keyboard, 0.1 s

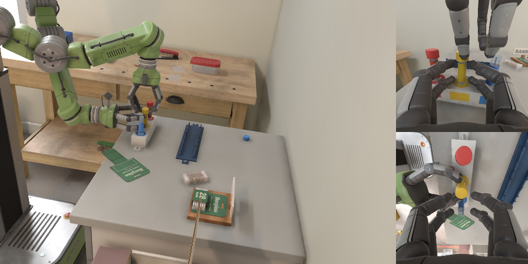R -125 559 1100, -1 99 -11, 100 1 -5, 34, tips 18 -25 146, 18 25 146, -18 24 146, -18 -25 146. L -135 610 1121, 100 0 3, 3 0 -100, 25, tips 18 20 146, 18 -21 147, -18 -21 146, -18 21 147. Base. Camera 679, 6 50 87, 99 -11 0

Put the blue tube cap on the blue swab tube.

R> d3 r5 s8 k1 q7 x7 thumb 0 4 -1 index 0 -6 -2 middle 0 -7 -2 ring 0 7 -2 L> a8 r1 s1 x1
